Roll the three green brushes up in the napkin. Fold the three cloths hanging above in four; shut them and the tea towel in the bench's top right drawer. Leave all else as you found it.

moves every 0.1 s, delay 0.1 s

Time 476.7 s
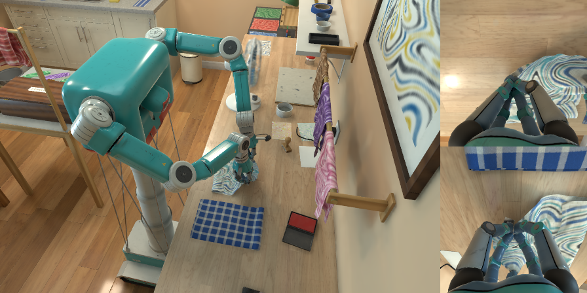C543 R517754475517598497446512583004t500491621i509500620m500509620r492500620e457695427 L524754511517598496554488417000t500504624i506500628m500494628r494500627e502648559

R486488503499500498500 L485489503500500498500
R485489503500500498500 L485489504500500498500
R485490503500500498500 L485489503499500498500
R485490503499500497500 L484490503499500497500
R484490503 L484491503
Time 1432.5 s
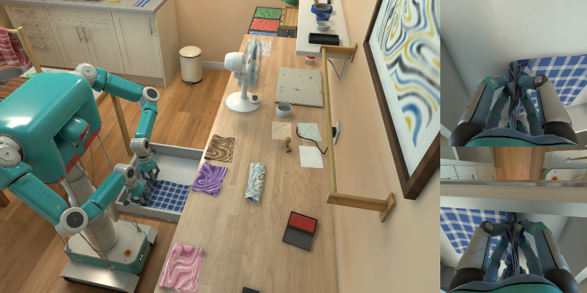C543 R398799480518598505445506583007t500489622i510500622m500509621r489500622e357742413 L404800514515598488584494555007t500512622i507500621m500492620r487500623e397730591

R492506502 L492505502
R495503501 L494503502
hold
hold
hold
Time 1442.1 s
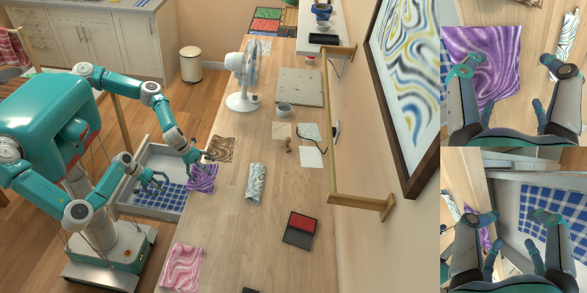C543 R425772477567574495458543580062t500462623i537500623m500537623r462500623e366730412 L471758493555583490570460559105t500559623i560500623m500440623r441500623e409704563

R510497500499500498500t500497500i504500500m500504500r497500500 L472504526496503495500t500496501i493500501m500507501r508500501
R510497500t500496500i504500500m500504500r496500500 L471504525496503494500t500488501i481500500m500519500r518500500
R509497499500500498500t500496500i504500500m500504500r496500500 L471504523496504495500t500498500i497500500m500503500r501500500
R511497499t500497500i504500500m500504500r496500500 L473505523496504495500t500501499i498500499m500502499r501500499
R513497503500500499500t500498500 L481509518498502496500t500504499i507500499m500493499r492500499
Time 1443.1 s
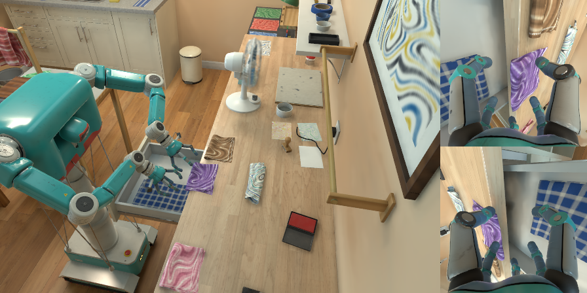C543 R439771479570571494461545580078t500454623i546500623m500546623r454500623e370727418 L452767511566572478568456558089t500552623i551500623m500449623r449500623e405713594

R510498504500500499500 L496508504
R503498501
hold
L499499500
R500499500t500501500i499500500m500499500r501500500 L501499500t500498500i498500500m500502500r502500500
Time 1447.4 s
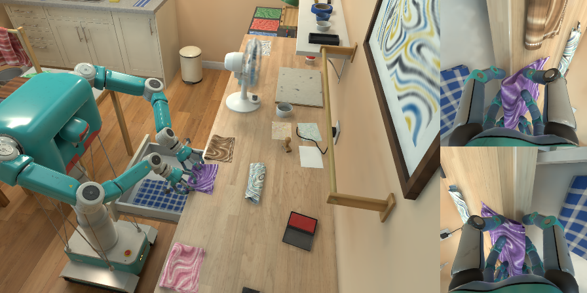C543 R457772478571570494461545580039t500473623i527500622m500526623r474500623e374724427 L463773510567570478567454558038t500527622i525500622m500476622r475500622e405716588

Rt500502500i498500500m500497500r502500500 Lt500491497i486500495r513500495
Rt500505498i493500498m500493498r507500498 Lt500496500i494500499m500504500r504500500
Rt500497501i504500502m500505502r495500502 Lt500500502i499500502m500500502r500500502
Rt500498501m500503502r497500502 Lt500502502i501500502m500499502r499500502
R499499500t500501500i499500500m500498500r502500500 Lt500503502i503500503m500496502r497500502
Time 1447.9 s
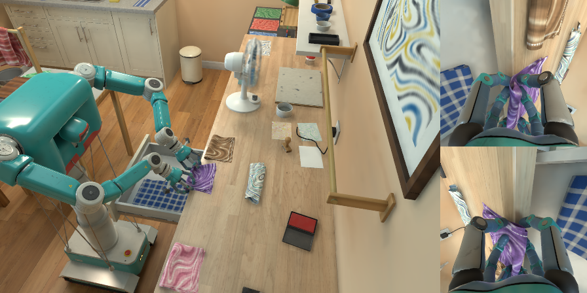C543 R457772478571570494461546580031t500477622i522500622m500522622r478500622e374724426 L462773510567570478567454558014t500516620i512500619m500489619r487500619e405716589

Rt500507498i490500497m500490496r510500496 Lt500505502i508500504m500492503r493500503
R499499500t500500501i500500501m500501501r499500501 L501499499t500506502i511500504m500489503r491500503
Rm500504502 Li511500503r492500502
Rm500506502r494500502 L500499500i509500502
Li507500502
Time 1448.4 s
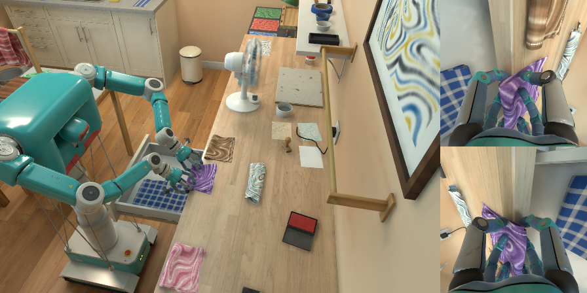C543 R457772478571570494461545580031t500478623i522500623m500522623r478500623e374724426 L463773510567570478567454558031t500523623i522500622m500478623r478500623e405716589

Rt500501500i499500500m500499500r501500500 Li502500501r500500501
Lt500494498i492500497m500507497r508500497
R498498500t500505498i493500498m500493498r507500498 L498499500t500489496i483500493m500515494r516500493
Rt500509496i488500495m500489495r512500495 Lt500487494i479500490m500519491r519500490
Rt500507497i490500496m500491496r509500496 Lt500491496i486500494m500513494r513500494
Rt500502500i497500499m500497499r503500499 Lt500497499i496500499m500504499r505500499
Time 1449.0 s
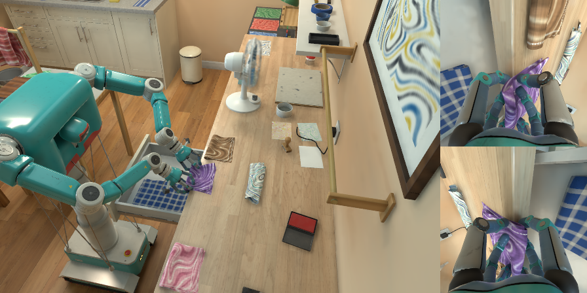C543 R457772478571570494461545580022t500482621i517500621m500517621r483500621e374724426 L462773510568570478567454558013t500514620i513500618m500488618r488500619e405716589

Rt500499501i502500501m500502501r498500501 Lt500501502i501500502m500499501r502500501
Rt500502500i498500500m500498500r502500500 Lt500500501i499500501m500502500r504500499
Rm500497499r503500499 L500500501i500500501m500502500r504500499
R499499501t500506497i491500496m500491496r509500496 L499500501t500494498i494500498m500508497r509500496
R498499501t500509496i488500494m500488494r512500494 Lt500493497i492500496m500509495r511500495
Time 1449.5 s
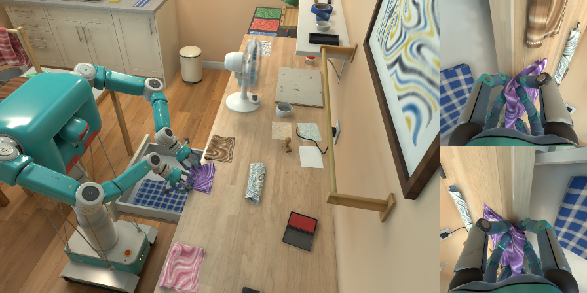C543 R457772478571570494461546580014t500485621i513500620m500513620r487500620e374724426 L462773510568570478567454558011t500514620i511500619m500489619r488500620e405716589

Rt500508497i491500495m500491496r510500495 Li493500497m500508496r510500496
Rt500506498i494500497m500494497r508500496 Lt500497499i495500498m500505498r508500497
Rt500505498i496500498m500495498r506500497 Lt500499500i498500500m500503499r505500498
Rt500503499i498500500m500498500r504500499 Lt500501501i500500501m500501500r503500500
Rt500501500i501500501m500500501r501500500 Lt500501501i502500502m500499501r501500501
Rt500500501i502500502m500502502r500500501 Lt500502501i503500502m500498501r500500501
Ri503500502m500503502r499500502 Lt500501501m500498501
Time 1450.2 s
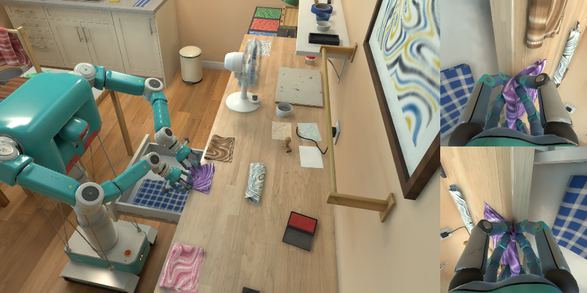C543 R456772479571570495461546580010t500487621i510500620m500510620r488500620e374724426 L462773510568570478567454558011t500513621i512500621m500489621r487500621e405716589

Rr499500501 Lt500501501i502500501m500498501r500500501
Ri502500501m500502501r499500501 Li502500501m500498501r499500501
Rt500500501
Rt500499501i501500501m500501501r499500501
Ri501500501
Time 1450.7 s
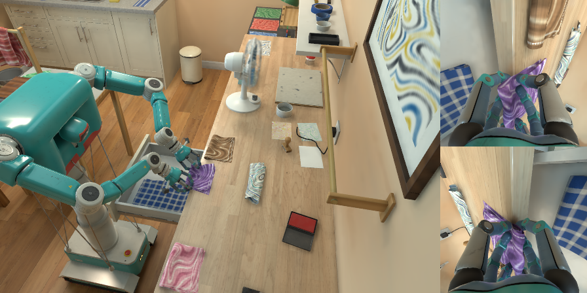C543 R456772479571570494461546580014t500486623i514500623m500514623r486500623e374724426 L462773510568570478567454558015t500515622i515500622m500486622r486500622e405716589

Li501500501r499500501
hold
Lt500501500
hold
R500498500t500502500i497500499m500498499r502500499 L499499500t500499499i498500498m500502499r502500499
R499496500t500506498i491500496m500491496r508500496 L498497500t500494498i491500496m500508497r508500496
R498494500t500510495i485500492m500485492r515500492 L498494501t500489495i485500492m500515492r515500492
R497493501t500512493i483500490m500483490r517500491 L497492501t500492497i490500495m500511495r512500494
R497493501m500485491 L497493501t500498500i497500499m500504499r506500498
Lt500499500m500503499
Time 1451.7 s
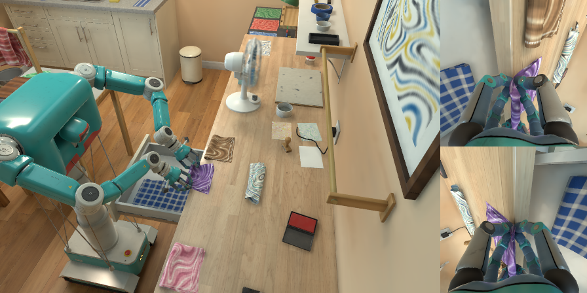C543 R456771479571570494461546580006t500490622i509500621m500510621r491500620e374723425 L461772510567570478567454558005t500510621i509500620m500491620r489500621e405715590

Lt500498499i497500499
L499498500t500497499m500505498r506500497
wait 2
R499497500 L499497500i496500498r507500497
R499491500500500502500 L499491500500500502500
R498484500501500504500 L498484500500500504500
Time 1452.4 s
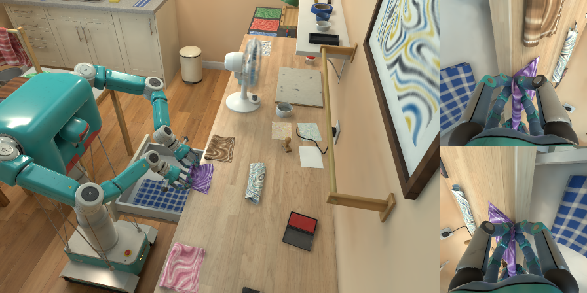C543 R455770479571570494461545580006t500490621i509500621m500509621r491500621e374723425 L461771510567570478567454558006t500510622i509500620m500491621r489500622e405715590

R497481501501500505500 L497481501501500506500
R497481501501499506500 L496482501501500507500e505483501
R497481501502500507500 L496481500501500507500e505482500
R496481500502500507500 L496481501502500507500
R495481501501500507500 L495481501502500507500
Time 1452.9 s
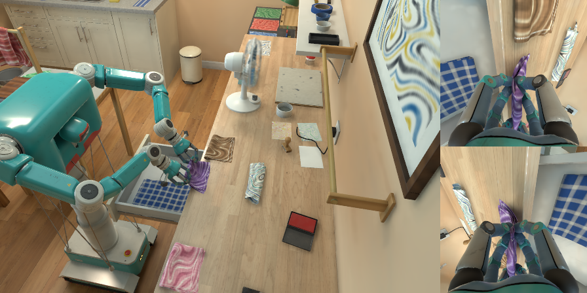C543 R454761479563577496457540581006t500490621i509500621m500509621r491500621e377718424 L460762510560577479572461558006t500510622i509500620m500491621r490500622e408707590

R495482501501500507500 L495482501501500506500
R494483501501500506500 L494483501501500506500
R494485501501500505500 L494484501501500505500
R493484501501500505500 L493484501501500505500
R493485501501500505500 L493486502501500505500
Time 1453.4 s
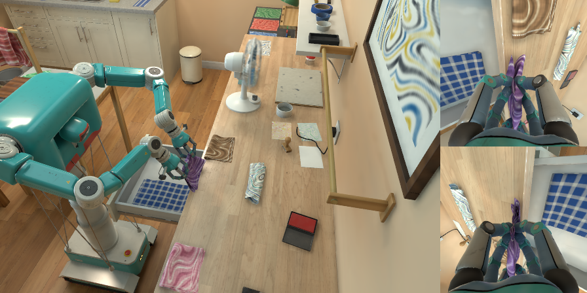C543 R451753479554584498452533582006t500490621i509500621m500509621r491500621e379712424 L457754511551584481576467557006t500510622i509500620m500491621r490500622e409700590

R493487502501500504500 L493487503501500504500
R493488504501500504500 L492487503501500504500
R492490505500500503500 L492489505501500503500
R492491507500500502500 L492492507500500502500
R492493509500500502500 L492494509500500502500
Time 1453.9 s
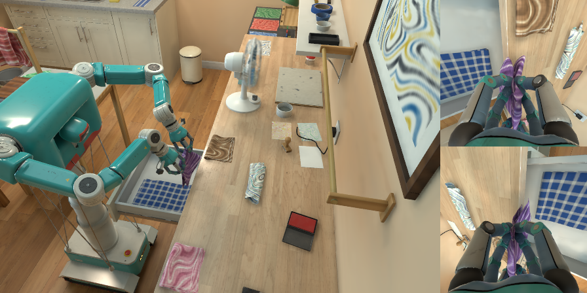C543 R448747481547588499450528582006t500490621i509500621m500509621r491500621e380709424 L453748512544588482578472556006t500510622i509500620m500491621r490500622e409696592

R492494510 L492495510
R493495510501500501500 L493495510501500502500
R493495511501500502500 L493495511
R495496512 L495496512500500501500
R496497513 L495498514
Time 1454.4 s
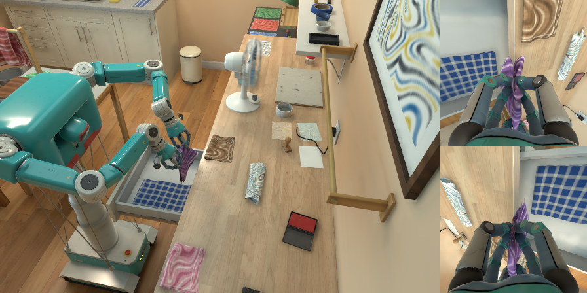C543 R444745486545590500449525582006t500490621i509500621m500509621r491500621e381708427 L450746518541589483579474556006t500510622i509500620m500491621r490500622e408694597

R497498515 L497498515
R498499515 L498498515
R498499515500500501500 L498498515500500501500
R498498515 L498499515
R498498515 L498499515
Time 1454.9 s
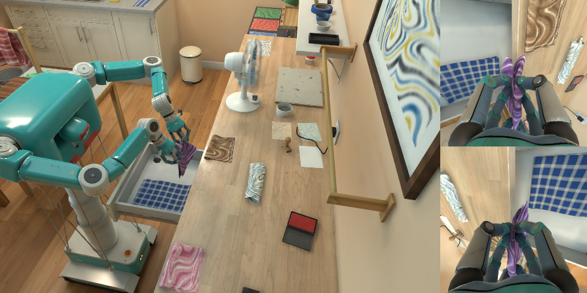C543 R443744494543590500449525582006t500490621i509500621m500509621r491500621e382707434 L449745525540590483579475556006t500510622i509500620m500491621r490500622e406694604

R498499514 L498498514
R498498509 L498498508
L499498503
hold
R499499500
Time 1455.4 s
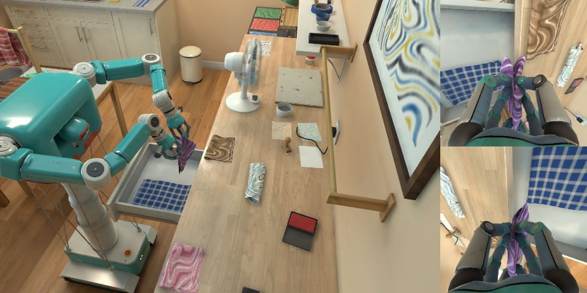C543 R443744499543590500449525582006t500490621i509500621m500509621r491500621e382706439 L448745531540590483579476556006t500510622i509500620m500491621r490500622e404693609

hold
hold
L499499500
hold
hold
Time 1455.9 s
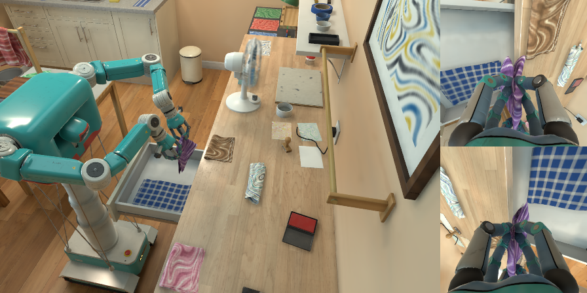C543 R443744499543590500449524582006t500490621i509500621m500509621r491500621e382706439 L448745531540590483579476556006t500510622i509500620m500491621r490500622e404693609

R499502500e500505500 L499503500e500504499
R499509500e500513501 L499509500e500513499
R499517500e500520501 L499516500e500523500
R499522500e500524500 L499522501e500528500
R499525500e500527500 L499526501e500530500
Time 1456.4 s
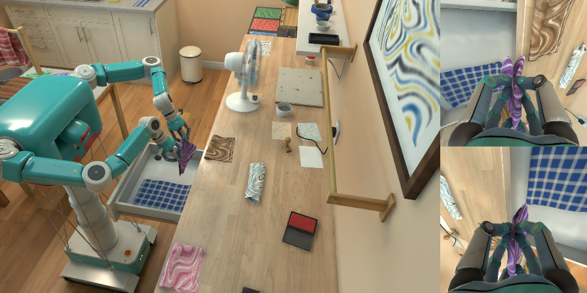C543 R443749499543590500449524582006t500490621i509500621m500509621r491500621e382711439 L448750531540590483579476556006t500510622i509500620m500491621r490500622e404698609

R499524500e500526500 L499524500500500500500e500529499
R499520500e500523500 L499520500e501526499
R499519500e501522500 L499518500e501523500
R499520500e501523500 L499520500e501524500
R499519500e501522500 L500519500e501524500
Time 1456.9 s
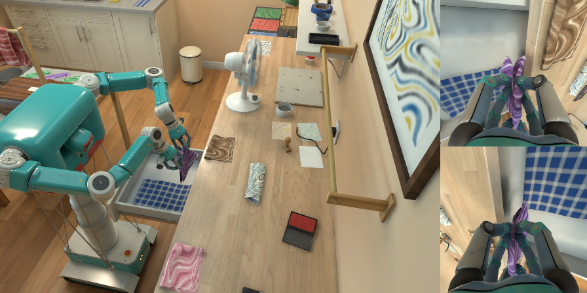C543 R443762499543590500449524582006t500490621i509500621m500509621r491500621e382724439 L448763531540590483579476556006t500510622i509500620m500491621r490500622e404713609

R499518500e501522500 L499519500e501524500
R499518500e501522500 L499518500e501524500
R499518500e501522500 L499518501e501524500
R499515500e502520500 L499515501e501523500
R499510500e503516500 L499510500e502519500
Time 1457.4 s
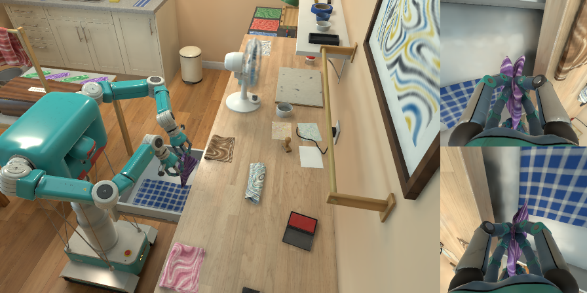C543 R443773499543590500449524582006t500490621i509500621m500509621r491500621e382736439 L448774531540590483579476556006t500510622i509500620m500491621r490500622e404726609

Re502508500 L499503500e501510500
Le500503500
R499497501
hold
hold
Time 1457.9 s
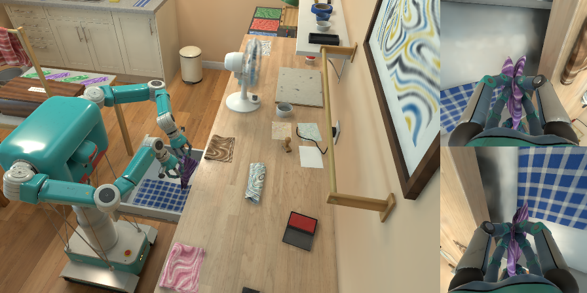C543 R443775499543590500449525582006t500490621i509500621m500509621r491500621e383740439 L448776531540590483579476556006t500510622i509500620m500491621r490500622e405731609

hold
hold
hold
hold
hold
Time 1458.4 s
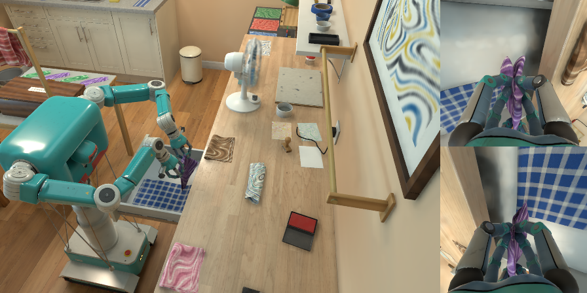C543 R443775499543590500449525582006t500490621i509500621m500509621r491500621e383740439 L448777531540590483579476556006t500510622i509500620m500491621r490500622e405731609

hold
hold
hold
hold
hold
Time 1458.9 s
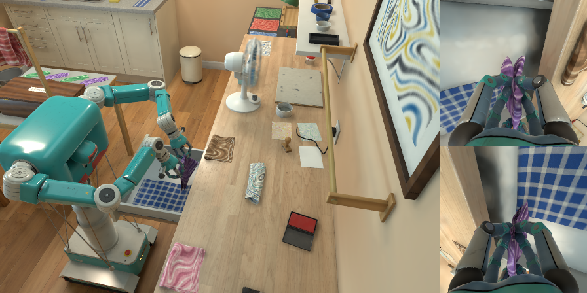C543 R443775499543590500449524582006t500490621i509500621m500509621r491500621e383740439 L448777531540590483579476556006t500510622i509500620m500491621r490500622e405731609

hold
hold
hold
hold
hold
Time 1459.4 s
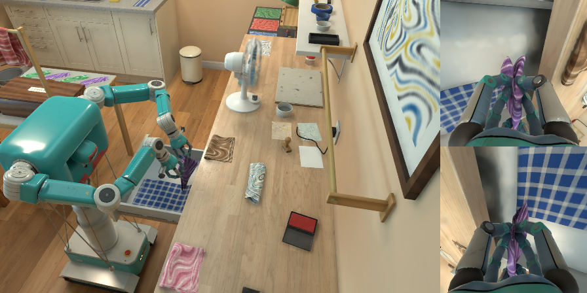C543 R443775499543590500449524582006t500490621i509500621m500509621r491500621e383740439 L448777531540590483579476556006t500510622i509500620m500491621r490500622e405731609

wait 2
R501500504 L501500505
R504502508 L504502509
R505503511 L505503511
R504503511 L505503510
R504503510 L505503510
R505503510500500499500 L505503511501500499500
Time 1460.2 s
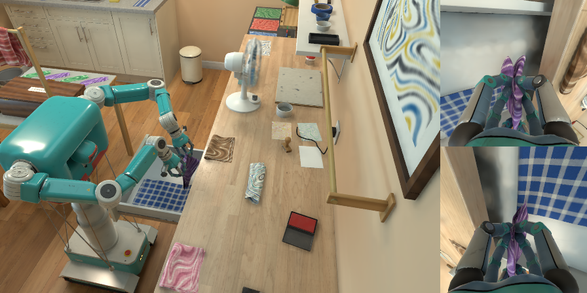C543 R445777503543590500449524582006t500490621i509500621m500509621r491500621e383739443 L450778535540590483579476556006t500510622i509500620m500491621r490500622e403731612

R505503510 L505502511
R504502511 L505502510
R504502510 L505503510
R504503511 L505503511
R504504509500500499500 L504503510
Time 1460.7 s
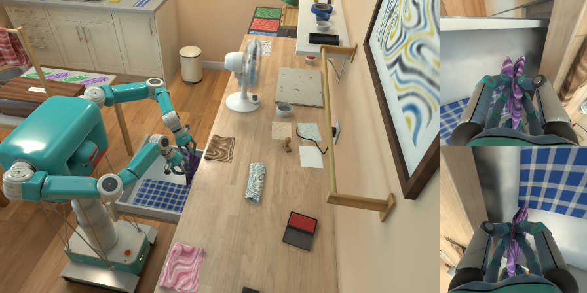C543 R448779509544590500449525582006t500490621i509500621m500509621r491500621e383738451 L454781540540590483579475556006t500510622i509500620m500491621r490500622e401731615

R503504508 L503504508500501499500
R502505506 L502506505
R500507504 L500507504
R499508502 L498508502
R497508501 L497507501
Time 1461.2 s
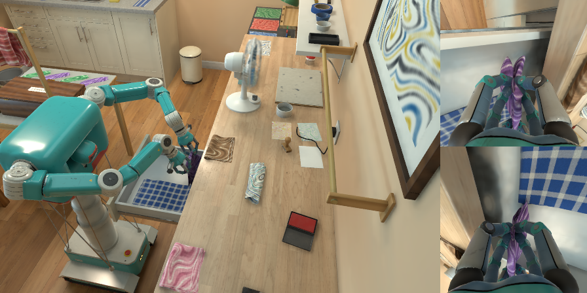C543 R450783513544590500449525582006t500490621i509500621m500509621r491500621e381738456 L455784544541590483579474555006t500510622i509500620m500491621r490500622e400732617

R495506501 L495506501
R493505501 L493505501
R492504501 L492505502
R491504502 L492504502
R491504502 L492504502
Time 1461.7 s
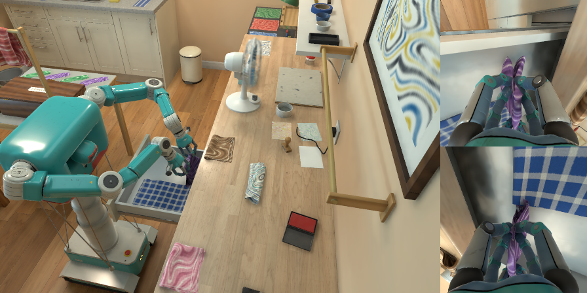C543 R447787513544590500449525582006t500490621i509500621m500509621r491500621e381741455 L453788545541590483579474555006t500510622i509500620m500491621r490500622e398734618

R491504502 L491504502
R491504501 L491504501
R492504501 L491504502
R492504502 L491505502500500501500
R491505502500500501500 L491505502
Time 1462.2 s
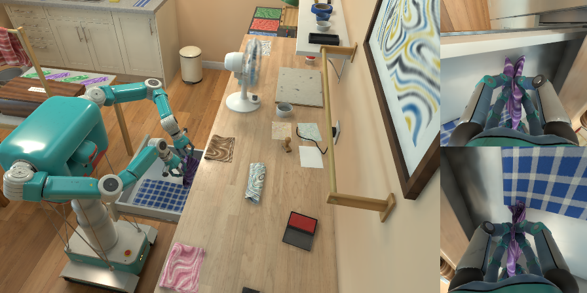C543 R443790514544590500449525582006t500490621i509500621m500509621r491500621e380744454 L449791545541590483579474555006t500510622i509500620m500491621r490500622e397736620

R491506502 L492506502500500501500
R491506501500500502500 L492506502500500501500
R492506501 L491506502
R492506502 L491506502500500501500
R491506502501500501500 L492506502
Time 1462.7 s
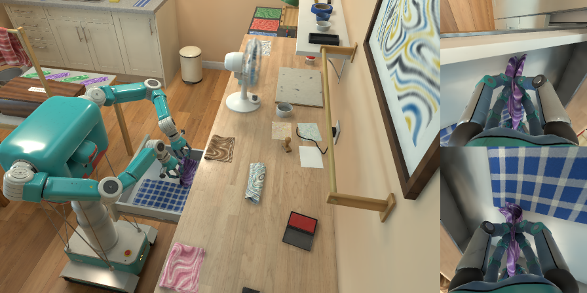C543 R439794515542591500449524582006t500490621i509500621m500509621r491500621e379747453 L444795546539590483580476555006t500510622i509500620m500491621r490500622e395737622

R492505502 L492506501501500501500
R495503501500500501500
L498500500
hold
hold
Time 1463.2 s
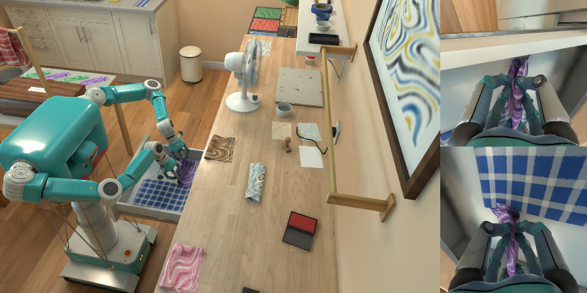C543 R436797516541591500448523582006t500490621i509500621m500509621r491500621e378749453 L442798547538591484580476555006t500510622i509500620m500491621r490500622e394739622

R497500500500500501500 L497500501500500501500
R494503501 L495503501500500502500
R493505501501500502500 L493505501500500503500
R493505501501500502500 L493505501
R494504501501500502500 L493504502501500502500
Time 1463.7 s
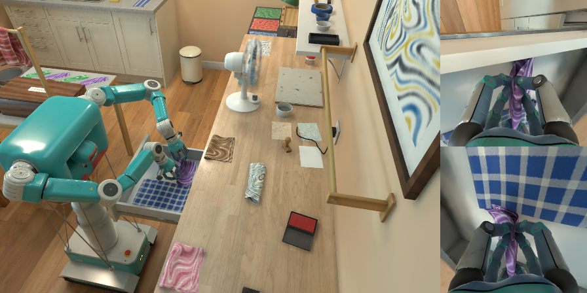C543 R434799516539592501448521583006t500490621i509500621m500509621r491500621e378750453 L440800547535592484581479555006t500510622i509500620m500491621r490500622e394739623

R494504502500500503500 L494504502501500503500
R494504501500500503500 L494504501501500503500
R494504501501500503500 L494504501500500503500
R493503501501500503500 L493504501500500503500
R494503501501500503500 L494503501501500503500
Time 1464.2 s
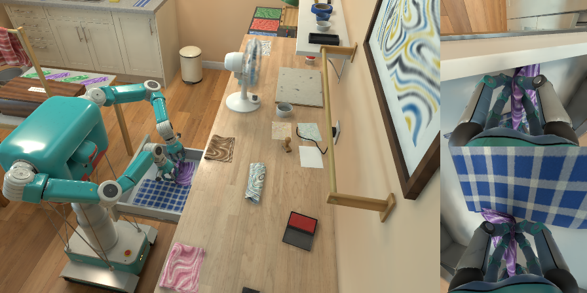C543 R431802516534594502447517583006t500490621i509500621m500509621r491500621e377752453 L436802548530594485582482555006t500510622i509500620m500491621r490500622e394740623

R496501501 L496502501
R498500501500500501500
hold
R500498500
hold
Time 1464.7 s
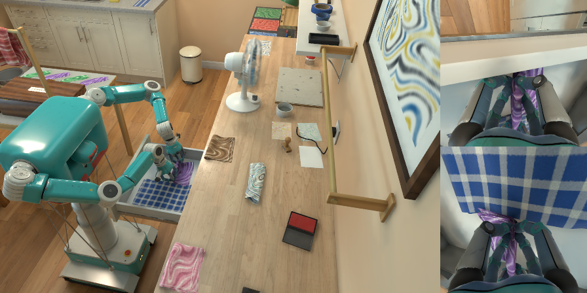C543 R429803517531595502446516583006t500490621i509500621m500509621r491500621e377753453 L435804548528595486582484555006t500510622i509500620m500491621r490500622e394740623

hold
Li496500499
Ri486500492 L499498500r506500497
R498499500t500506497i491500495m500491495r509500495 Lt500499500i499500500m500502499r503500499
Rt500499500i500500499m500500499r500500499 Lt500503501i504500501m500497501r498500500
Rt500494501i507500502m500506502r493500502 Lt500506501i507500502m500493502r494500501
Rt500494501i508500502m500507502r492500502 Lt500506501i507500502m500493502r493500501
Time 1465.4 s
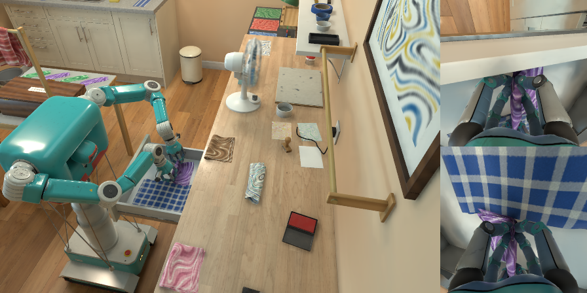C543 R429803517532595502446516583008t500489622i510500621m500510621r490500621e377753453 L435803548528595486582484555009t500512622i511500621m500489622r489500622e394740623

R499498501t500495502i507500503m500507503r492500503 Lm500495501r495500501
Rt500497501m500505501r495500501 Lt500503500i503500500m500496500r497500500
R498498501500500501500r498500500 L497499501500500501500i502500500m500498500r498500500
R496499501500500502500t500498500i502500500m500502500r498500500 L495499501500500503500t500502500i503500500m500497500r497500500
R495499501501500503500r499500500 L495499501500500503500
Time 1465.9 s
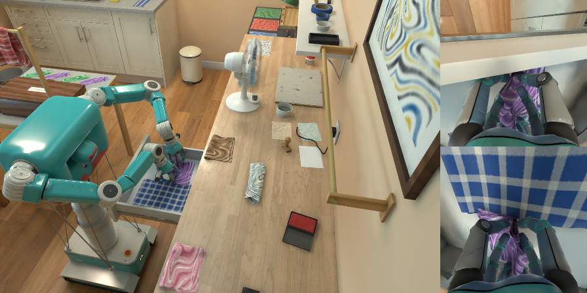C543 R429803517530595502446515583022t500482623i518500624m500518623r482500623e377752453 L435804548527595486582485555022t500518623i517500623m500482623r482500623e394740623

R495499501501500503500t500497500i503500499m500502500r498500500 L495498501501500503500t500502500i503500500m500497500r497500500
R495498500501500502500t500498500m500502500 L495498501501500503500t500502500
R495499501500500502500t500497500i503500500m500503500r497500500 L495499501501500503500t500503500i503500500m500498500r498500500
R495499500500500503500r498500500 L495499501m500498500
R495499501501500503500t500498500i503500500m500503500r497500500 L495499501500500502500t500502500i503500500m500497500r498500500
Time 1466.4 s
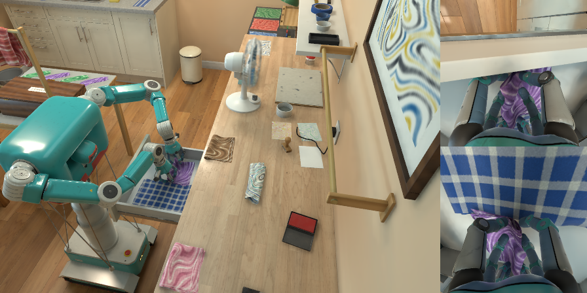C543 R427803517526597503446512583029t500479623i521500623m500521623r479500623e377753453 L432804549522597487583488555029t500521623i521500623m500479623r479500623e394740623

R495499501501500503500i502500500 L495499501500500503500i502500500m500498500r498500500
R495498501500500503500t500498500i502500500m500502500r498500500 L495498501501500503500t500502500m500498500r498500500
R496494501500500503500t500499500 L496494501501500504500
R497489500501500504500t500499500m500501500r499500500 L496489500501500505500i501500500m500499500r499500500
R497487499501500505500 L497487500501500504500r499500500
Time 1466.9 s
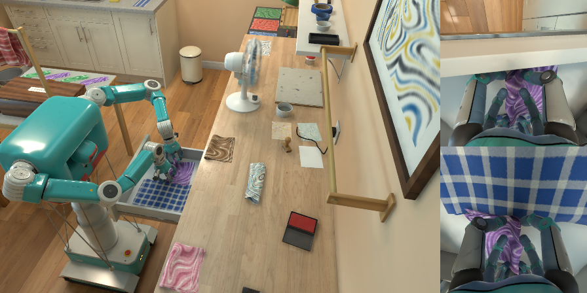C543 R424801518520598504445507583034t500476623i524500623m500524623r476500623e377753454 L430802549516598488584493554034t500524623i523500623m500476623r477500623e394739623

R497486498501500504500t500498500i502500500m500502500r498500500 L497486500501500503500t500502500i502500500m500498500r497500500
R498480496500500500500 L498480498500500500500
R498473493499500497500t500497500i503500500m500503500r497500500 L499473496499500497500t500503500i503500500m500497500r497500500
R498470491499500495500 L499470495499500495500
R498470490499500494500t500497500i504500500m500504500r496500500 L499470495499500495500t500503500i504500500m500496500r497500500
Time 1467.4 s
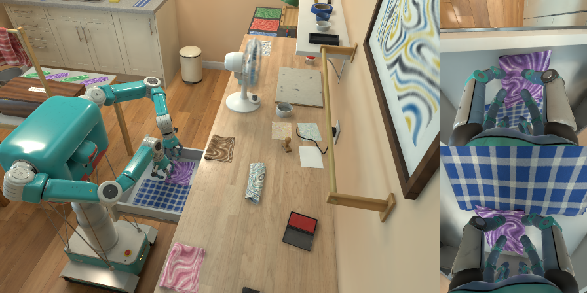C543 R423791515519598505445507583039t500474623i526500623m500526623r474500623e378750451 L429792548516598488584493554039t500526623i526500623m500474623r474500623e395734623

R498470490499500494500i503500500m500503500r497500500 L499469494499500495500m500497500
R498472491499500495500t500498500 L498472495499500495500
R499482495 L499482497
hold
R500499500
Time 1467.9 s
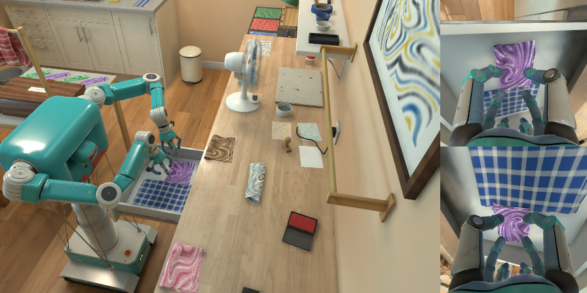C543 R423779511527596504445512583045t500471623i529500623m500529623r471500623e381745445 L429780546523596487583488555045t500529623i529500623m500471623r471500623e396728623

hold
Rt500498500i502500500m500501500r498500500 L501497500t500505500i504500500m500496500r495500500
R500497497499500497500 L509488499500500498500t500506500i506500500m500494500r494500500
R500496494499500494500t500497500i503500500m500503500r497500500 L518479498501500497500t500504500i504500500m500496500r496500500
R500495493499500493500 L522476497502500496500t500508500i509500500m500491500r491500500
